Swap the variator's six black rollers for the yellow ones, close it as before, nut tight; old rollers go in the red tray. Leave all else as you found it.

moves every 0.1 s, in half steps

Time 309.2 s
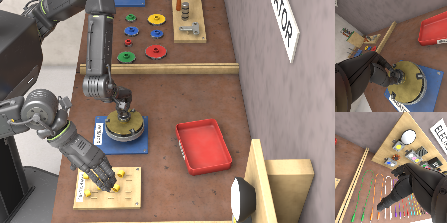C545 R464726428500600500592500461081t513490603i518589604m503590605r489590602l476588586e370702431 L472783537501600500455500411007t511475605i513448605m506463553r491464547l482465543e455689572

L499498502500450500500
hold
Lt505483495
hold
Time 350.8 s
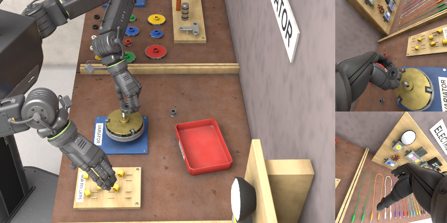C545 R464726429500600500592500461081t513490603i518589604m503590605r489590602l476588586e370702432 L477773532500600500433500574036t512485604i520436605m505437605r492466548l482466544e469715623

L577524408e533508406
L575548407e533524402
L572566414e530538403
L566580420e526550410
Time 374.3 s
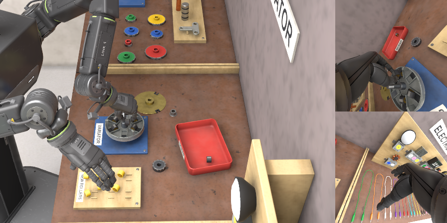C545 R464726429500600500592500461081t513490603i518589604m503590605r489590602l476588586e369702432 L478782528500596526400500502004t513473604i513450606m506463556r492466550l482467545e459692576

L624472490484528500500m500500498r500500498l500499498
L633488490481530501500e549552574
L635502489481532501500m500499498r499499498e564584580
L637514490481532501500e566606579
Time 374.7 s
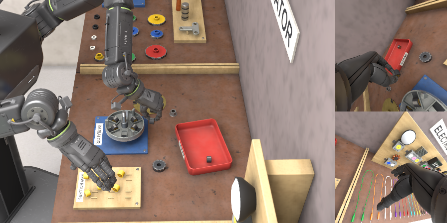C545 R464727429500600500592500461081t513490603i518589604m503590605r489590602l476588586e369702432 L495779525502598518401499516004t513473604i513450606m506463554r492466549l482466543e466698588

L638522493483532502500e555602555
L637532495483530502500
L634540493482530504500
L627554492482528504500
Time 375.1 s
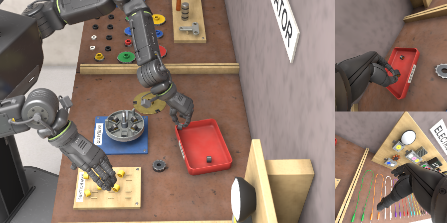C545 R464726429500600500592500461081t513490603i518589604m503590605r489590602l476588586e369702432 L520783523501600508406499535004t513473604i513450606m506462552r491465548l482466543e474713595

L616568492485526503500
L590582494488520501500
L558588497491514500500e513576473
L528584499e508558473
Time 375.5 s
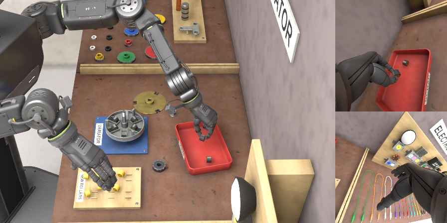C545 R464726429500600500592500461081t513490603i518589604m503590605r489590602l476588586e369702432 L536793521500600502411499545004t513473604i513450606m506462552r491465548l482466543e477727593

L509572500
L500552500
L498532499
L497516501
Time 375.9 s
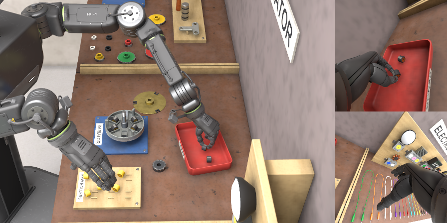C545 R464726429500600500592500461081t513490603i518589604m503590605r489590602l476588586e369702432 L538805521500600500412500547004t513473604i513450606m506462552r491465548l482466543e478732590

hold
hold
hold
Lt501494498i501507498
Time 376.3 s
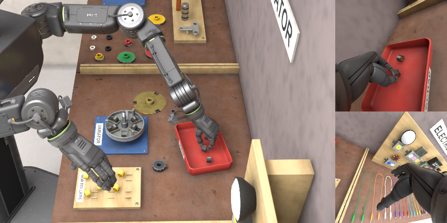C545 R464726429500600500592500461081t513490603i518589604m503590605r489590602l476588586e369701432 L538806521500600500412500547004t513473604i513450606m506462552r491465548l482466543e478733590

L499498502t500501500i500501500
Li500499500
Lt500501500i500498500
Lt500501500i500498500
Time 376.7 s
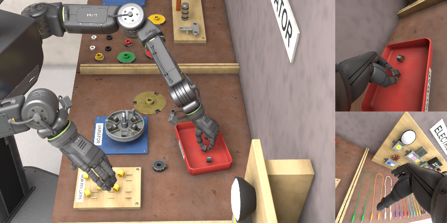C545 R464726429500600500592500461081t513490603i518589604m503590605r489590602l476588586e369701432 L538806521500600500412500547007t512475604i513449606m506462552r491465548l482466543e478733590

L497496501t500502500i499497500
L496480503t500504500i499495499m500501504r500501503l500501503
L494460503500502500500t500503500
L474436511500506500500t500501500i500497500m500501506l501502503
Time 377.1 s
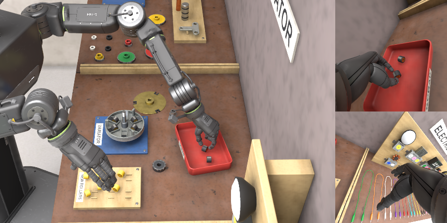C545 R464726429500600500592500461081t513490603i518589604m503590605r489590602l476588586e369701432 L538804521500600500412500548012t512478604i512444605m506463555r491466550l482467545e478732591

L448418520500512500500i500499500r500500504l500501504
L417416532500520500500m499499503l500500503e487432579
L392424539500528500500m499499503r500500503e480434592
L375440546499532502500m500500502r500500502l501500501e476448599
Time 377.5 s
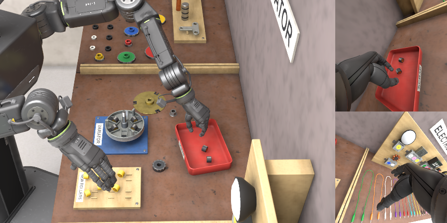C545 R464726429500600500592500461081t513490603i518589604m503590605r489590602l476588586e369702432 L527791525501600500417501556013t512478604i513443605m505463560r491466554l482467549e476721602

L364456549501534503500l501500501e472460598
L361468550501536503500m500500501
L359478551501536503500m500500501e471502600
L357488550501536503500
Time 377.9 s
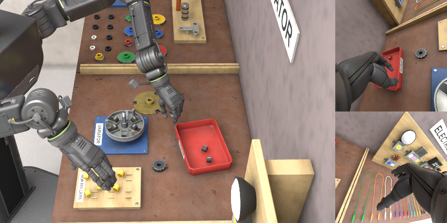C545 R464726429500600500592500461081t513490603i518589604m503590605r489590602l476588586e369702432 L506785533501600500429501570012t512478604i513443605m505463561r491466555l482467550e471716619

L359500551501536503500m500500501
L371514546501534503500
L390530540501530503500
L423544529501520503500
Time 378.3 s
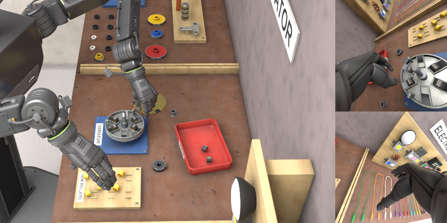C545 R464726429500600500592500461081t513490603i518589604m503590605r489590602l476588586e369701432 L485786540501600500443501582012t512478604i513443605m505463562r491466555l482467550e467720632

L455552516
L480546507e505516498
L492534502500502500500e507510492
L497518501e505504491
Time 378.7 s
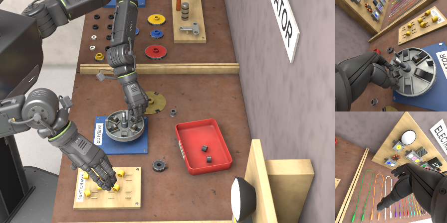C545 R464727429500600500592500461081t513490603i518589604m503590605r489590602l476588586e370702432 L480794542500600500447500585012t512478604i513443605m505463562r491466555l482467550e467724633

Le503504495
hold
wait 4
L498498499
hold
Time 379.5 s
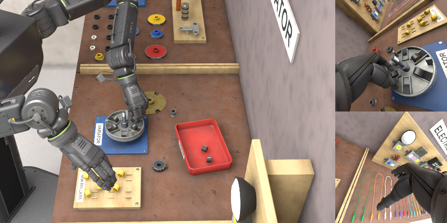C545 R464726429500600500592500461081t513490603i518589604m503590605r489590602l476588586e369702432 L480795542500600500448500585012t512478604i513443605m505463562r491466555l482467550e467724633

hold
hold
L499500502t500498500i500502500
L499502502t500496500i500505500
Lt500496500
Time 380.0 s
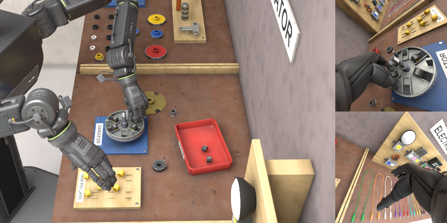C545 R464726429500600500592500461081t513490603i518589604m503590605r489590602l476588586e369702432 L480795542500600500448500585010t512476604i513445605m505463562r491466555l482467550e467724633

Lt500496500i500505500
Lt500496500i500505500
Lt500496500i501505500
Lt501497499i501504499
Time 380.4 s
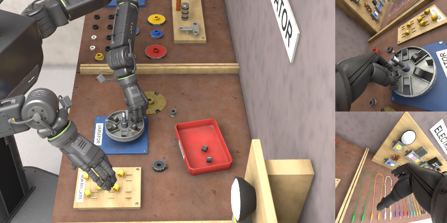C545 R464726429500600500592500461081t513490603i518589604m503590605r489590602l476588586e369702432 L480795542500600500448500585005t512473605i513449606m505463562r491466555l482467550e467725633

L497496501t501493498i501508497m500500498r500500498l500500499
L499484502t501489496i502512495m500500497l500500498
L503468499i502511496r500500497l501500498
L523458487500502500500t501488496i502512496m500500497l501500498
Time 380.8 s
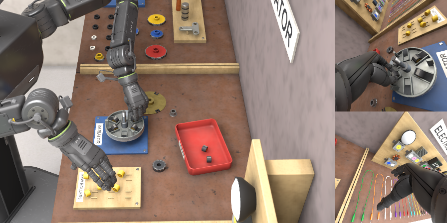C545 R464726429500600500592500461081t513490603i518589604m503590605r489590602l476588586e369702432 L480793542500600500448500585004t513473604i513450605m505463560r491466553l482467548e467724633

L547456473500504500500r500500498l501500498
L577464458500506500500m500500497r500500498l500500498
L600476445500508500500e525478432
L614488437500508500500m500500497r500500498l500500498e531486417
